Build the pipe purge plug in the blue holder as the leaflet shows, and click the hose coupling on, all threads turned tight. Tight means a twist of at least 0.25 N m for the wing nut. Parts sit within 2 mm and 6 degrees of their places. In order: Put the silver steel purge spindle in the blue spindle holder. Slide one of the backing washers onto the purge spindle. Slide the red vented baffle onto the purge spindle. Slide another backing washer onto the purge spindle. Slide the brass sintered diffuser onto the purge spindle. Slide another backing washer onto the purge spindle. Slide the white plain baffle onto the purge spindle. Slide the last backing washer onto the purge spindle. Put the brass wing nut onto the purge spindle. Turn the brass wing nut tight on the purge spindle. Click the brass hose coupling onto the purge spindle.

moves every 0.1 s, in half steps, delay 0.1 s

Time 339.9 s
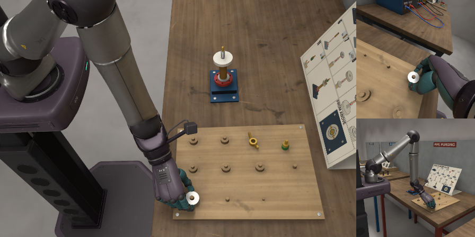C553 R480701335535594501501500400020t515523624i515571625m507544574r490540567l478539560e453566360

Rt500504499i500496499r500500499l501500499
Rt500508498i501491498m500500497r500500497l501500497
Rt501510498i502489497
Rt501510498i501490498m500500497r500500497l501500497
Rt501511498i501489498m500500497r500500497l501500497
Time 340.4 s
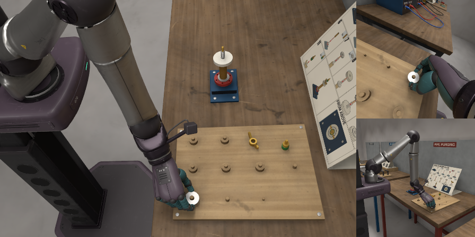C553 R480701335535594501501500400018t515524624i515569625m507544571r490540564l479539558e453566360

Rm500500497r500500497
R498494500m500500497r500500497l500500498
R498486500m500500497r500500497l500500498
R498468504
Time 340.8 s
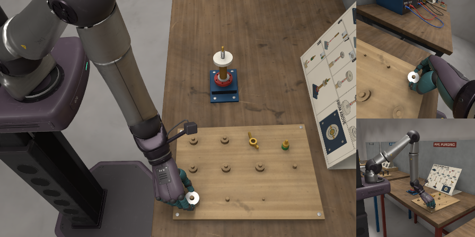C553 R480701335535594501501500400018t515524624i515569625m507544568r490540561l479539555e453566360

R501446512500498500500m500500497r500501497l500501498
R508432536500492498500
R516428571500486496500
R525434601500480494500m500501498r499501499l500501499
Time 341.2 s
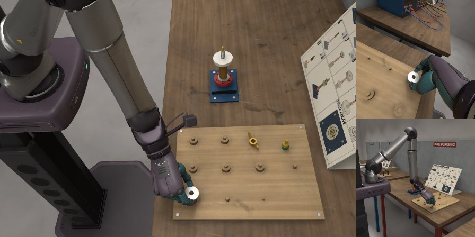C553 R481693336535594501502500400018t515524624i515569625m507544565r490541557l479540552e449559364

R530438618502476494500
R532440622502476494500e465452560
R532440622502476494500r500501499
R532442620502476494500
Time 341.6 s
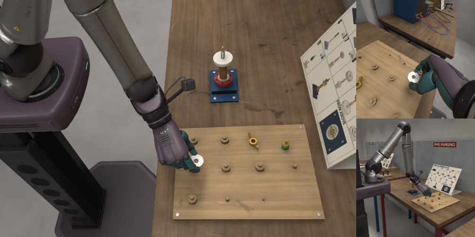C553 R486683355538592506515501401018t515524624i515569625m507545563r490542557l478541551e443550375

R530442622502474494500
R530442622502474494500
R532442622502474494500
R532446622502476494500
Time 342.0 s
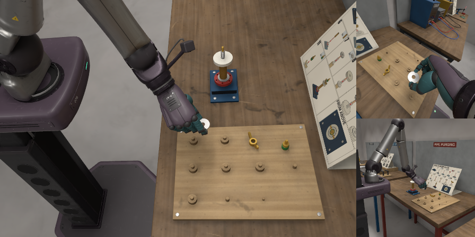C553 R491673375539591512528501404018t515524624i515569625m507545563r490542556l478541551e436543385

R534450624504476494500
R534458626504476492500
R534466628502476492500
R534476628502478494500
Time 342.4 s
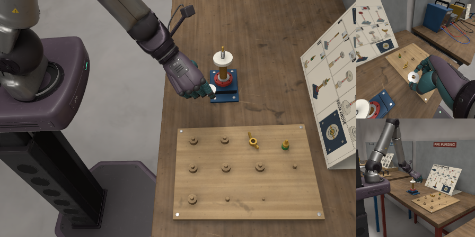C553 R497664396540590519542501409018t515524624i515569625m507545563r490542556l478541551e431539392

R534484628502478494500
R530490616502480496500
R523494595502484496500
R515496565502490496500
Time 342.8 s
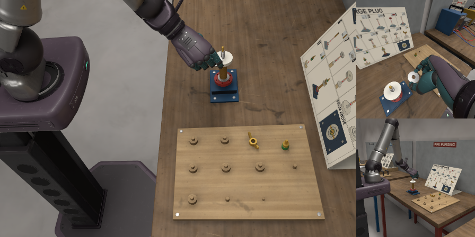C553 R503661418540588525553500415018t515524624i515569625m507545563r490542556l478541551e433541398

hold
R501498512
hold
hold
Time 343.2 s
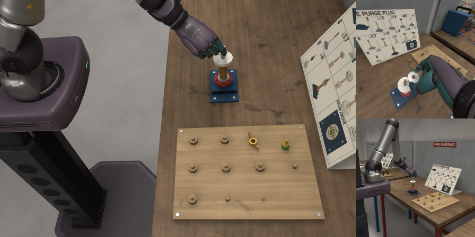C553 R506661427540587528556500417018t515524624i515569625m507545563r490542556l478541551e436542400

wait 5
R498498496
R498498494
hold
hold
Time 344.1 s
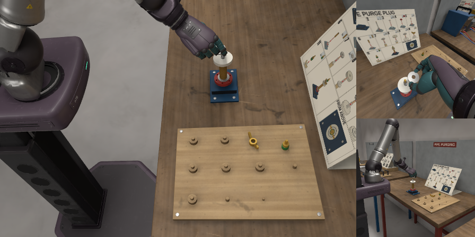C553 R506661427541587528557500418018t515524624i515569625m507545563r490542556l478541551e436542400

R496498498
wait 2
R505500514
R513504529
R516508535
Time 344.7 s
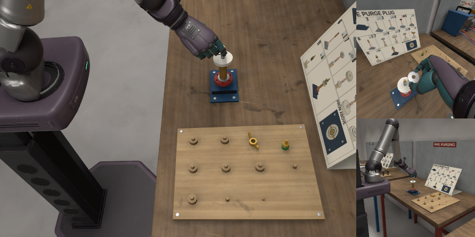C553 R506661427541587528557500417018t515524624i515569625m507545563r490542556l478541551e436542400

R512512531
R505518516
R502522508
R498524500
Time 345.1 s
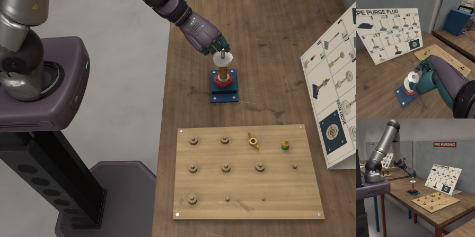C553 R508663432540587528557500418018t515524624i515569625m507545563r490542556l478541551e439545403

R498522498
R498518498
R498514498
hold
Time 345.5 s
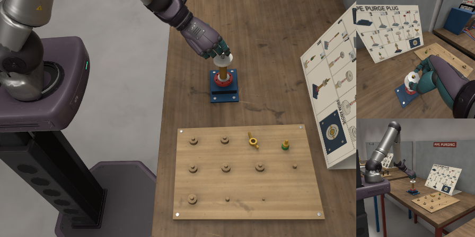C553 R508667433540587528557500418018t515524624i515569625m507545563r490542556l478541551e443548404

R500504498
hold
hold
R498500498
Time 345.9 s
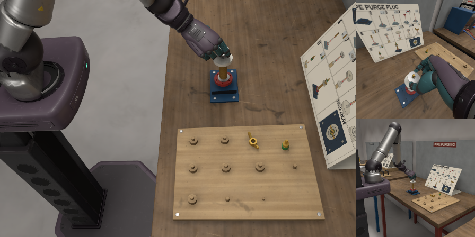C553 R509668433541587528557500418018t515524624i515569625m507545563r490542556l478541551e444549405

hold
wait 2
R498508500496500508500
R498516500489500515500
R500520502487500521500
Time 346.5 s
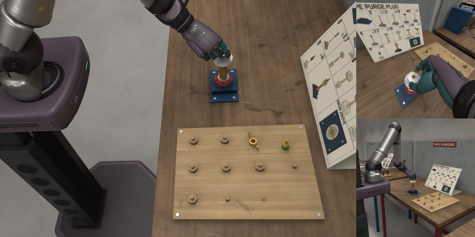C553 R509669433540588527557500418018t515524624i515569625m507545563r490542556l478541551e444549405

R502518500485500521500
R500510500
hold
hold
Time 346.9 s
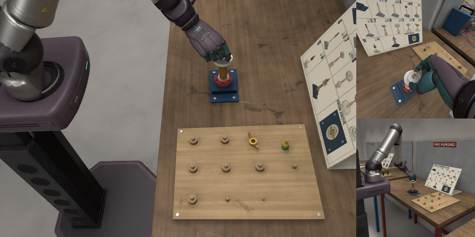C553 R509672433530593520556500417018t515524624i515569625m507545563r490542556l478541551e447551406

R498500498
hold
hold
Rt501505499i501494499
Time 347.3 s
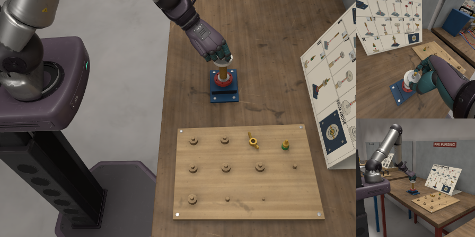C553 R509672433529594520556500417018t515524624i515569625m507545563r490542556l478541551e447551406

R494496496t499500500i500500501
R483482483500498500500t500498500i500502500
R472468467498494502500t500496500i500504500
R479462441494484504500t500492500i500508499m500499503r500499502l500499502
R496468422490472505500m500499506r500497503l501497503
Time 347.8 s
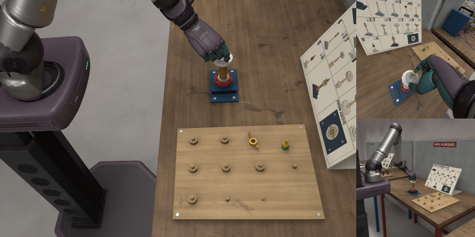C553 R507670431528594520557500418022t515522624i515571626m507545563r490542556l478541551e444549404

R519484411488464507500m500500507r500499506l500498505
R529494409486460507500m500500506r500499504
R533506410486458507500m499500505r500500503l500500502
R534510412486458507500m499500504r500500502l501500502e505502450
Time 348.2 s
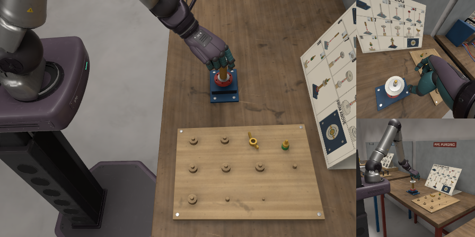C553 R508667417521596518571497430032t515515624i515579625m507544570r490540561l478539556e439544396

R535518410486458507500r500500502
R537526410486460507500r500500502l501500502
R535536410486460507500r500500502l500500502
R534544412486460507500r500500502
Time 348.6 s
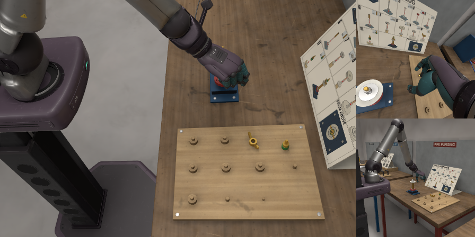C553 R514670403513598514586496450032t515514624i515579625m506544574r490540564l479539558e440545388

R532552412486458507500
R532560412486458507500
R532566414486460507500
R532568420488462507500
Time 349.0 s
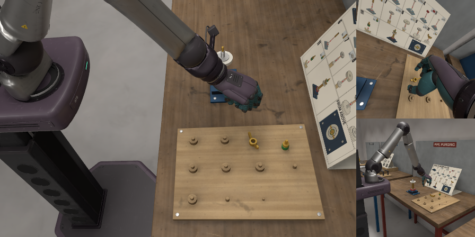C553 R520678388505600507596497472032t515514624i515579625m506544574r490540566l478539559e446552377

R527560431490468505500
R519546447492476504500
R510526466494486502500
R503512484
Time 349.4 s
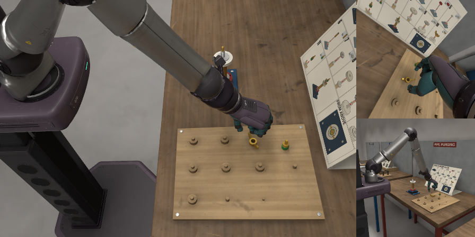C553 R525689375500600501600500492032t515514624i515579625m506544574r490540566l478539559e452562365

hold
hold
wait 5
R500498502
R500498504
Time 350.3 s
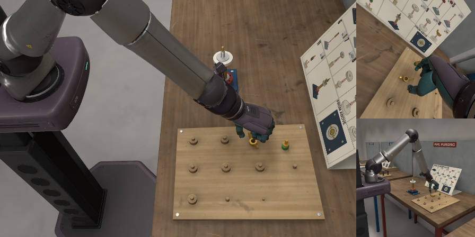C553 R525691373500600500600500495032t515514624i515579625m506544574r490540566l478539559e453563363

hold
hold
hold
R496512502500508500500t500505500i500495500
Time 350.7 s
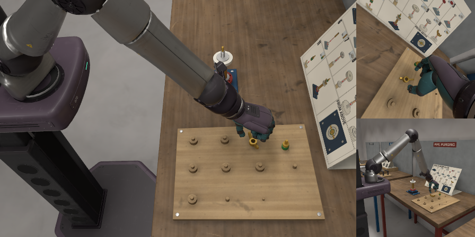C553 R525691374500600500600500494032t515514624i515579625m506544574r490540566l478539559e453563364

R496528504500516500500e520520509
R496542506500524500500t500505500e529528517
R498546506500526500500t500504500i500496500e533532522
R498540504500522500500t500502500i500498500e529530521
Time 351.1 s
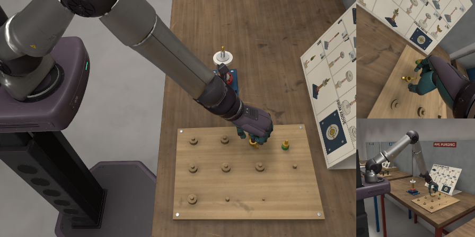C553 R525695374500600500599500485025t515519624i515575625m506544574r490540566l478539559e455566365

R498534504500514500500t500506499i500493499m500500498r500500498l501501499e523526513
R498522502t500501500i500499500m500500501r500500501l501500500e516520505
R498514500t500505499i500495499m500500499r500500499l500500499e510514501
R498506498500502498500t500501500i500499500m500500501r500500501l500500501
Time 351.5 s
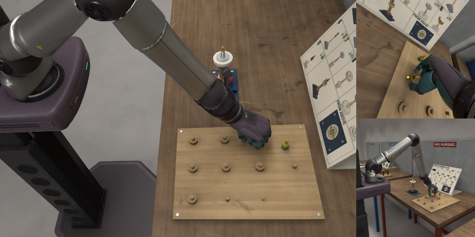C553 R525701375500600500597500477019t515523624i515571625m506544573r490540565l479539559e459570368

Rt500505499i500495499m500500499r500500499l500500499
Rt500497501i500502501m500500502r500500501l500500501
hold
hold
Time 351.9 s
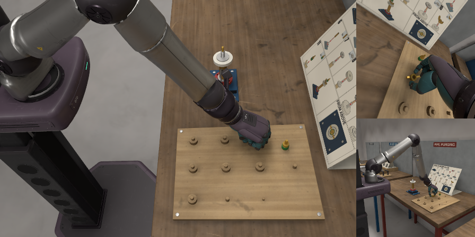C553 R525702375500600500597500477017t515525624i516570625m506543573r490540565l479539559e460571367

Rt500505500i500496500
hold
Ri499495500
Rt499505500i499495500
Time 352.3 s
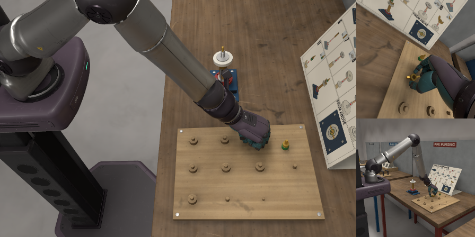C553 R525702375500600500597500477013t515527624i516568625m506543574r490540566l478539560e460571367

Ri500495500
Rt500504500i501494500
Rt500501500i500498500
Rt501505498i501494498m500500499r500500499l500500499
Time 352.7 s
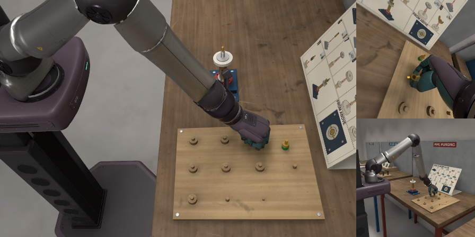C553 R525702375500600500597500477008t515530625i515564626m506543575r490540566l478539560e460571367

Rt501510497i501490497m500500497r500500497l501500497
Rt502513496i502487496
Rm500500497r500500497l501501497
Rt502514496m500500497r500500497l501501497
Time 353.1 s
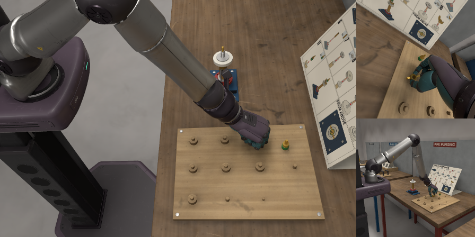C553 R525702375500600500597500477007t515531624i516562625m506544572r490540563l479539557e460571367

R498498500m500500497
R498490500m500500497r500500497l500500498
R498478502
R496454506500498500500m500500497r500501497l500500498
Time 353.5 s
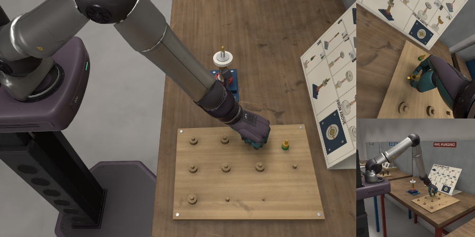C553 R525701375500600500597500477007t515531624i516562625m506544568r490540560l479540554e460571367

R493432518500494500500
R484414543500488500500m500500497r500501498l500501498
R477408569500480500500
R470406589500476500500t502513496m500500497r499501499
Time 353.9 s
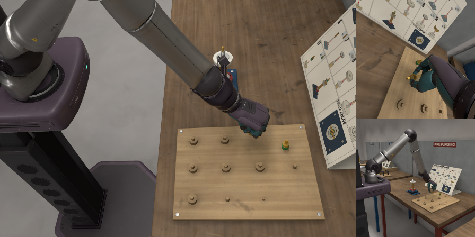C553 R524690379500600500598500481007t515531624i516562625m506544565r490541557l479540552e455563372

R467406598500472502500
R467404600500472502500m500501498r500501499l500501499
R467406600500472500500
R465408602500472500500
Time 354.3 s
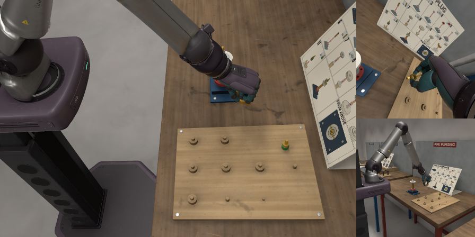C553 R519674395500600500600500496007t515532624i516562625m506545563r490542556l478541551e446550384

R463416604500470500500r499501499
R462432612500470500500
R462452614502472500500
R467472600502476502500
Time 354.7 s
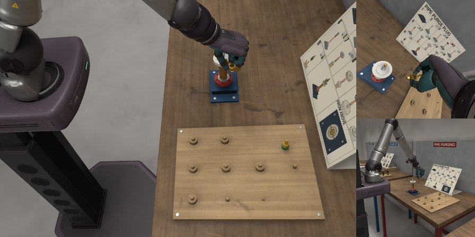C553 R513661414501600500599499513007t515532624i516562625m506545562r490543556l478542551e433541398

R472486579500482502500
R482494547
R491496522500494500500
hold
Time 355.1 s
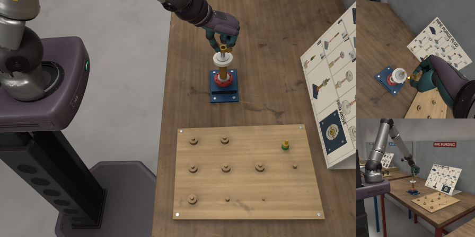C553 R509659427500600499597500523007t515532624i516562625m506545562r489543556l478542551e428539406

R498498498
hold
hold
hold
hold
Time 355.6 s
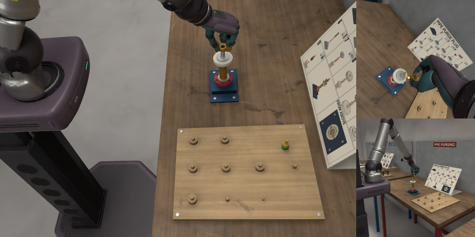C553 R509659427500600500597500524007t515532624i516562625m506545562r489543556l478542551e428539406

hold
R498498496
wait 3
R497500514
R498504530
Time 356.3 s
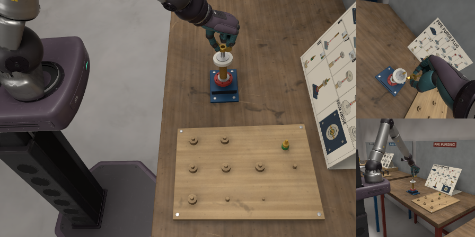C553 R509659427500600500597500524007t515532624i516562625m506545562r489543556l478542551e428539406

R498508538
R498512532
R499518518
R500522506
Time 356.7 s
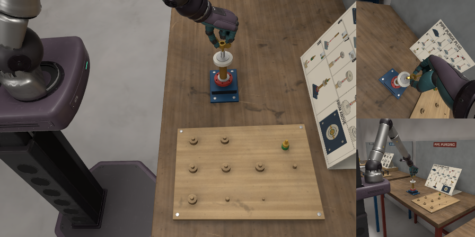C553 R509660432500600500597500524007t515532624i516562625m506545562r489543556l478542551e428540411

R498524500
R498522500
R496518498
R496514498
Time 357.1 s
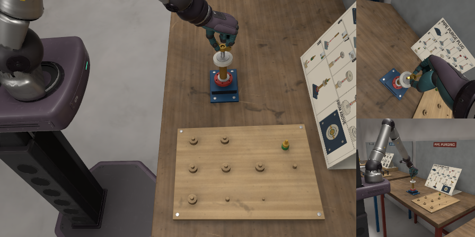C553 R509664433500600500597500524007t515532624i516562625m506545562r489543556l478542551e432542409

hold
R498504498
hold
hold
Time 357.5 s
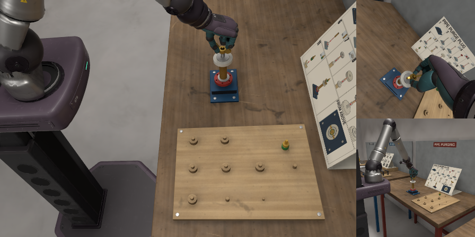C553 R509666433500600500597500524007t515532624i516562625m506545562r489543556l478542551e434543408

hold
R498510498
R498518498
R498522498t503512497
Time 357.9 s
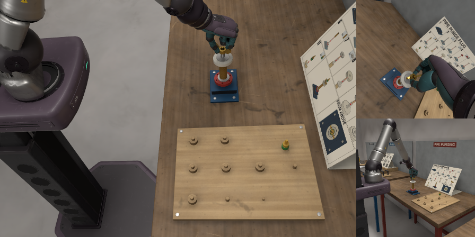C553 R509667433500600500597500524007t515532624i516562625m506545562r489543556l478542551e434543408

R498516498500504500500
R496510498500518500500e499506528
R496504498500532500500e480506573
R496502498500538500500
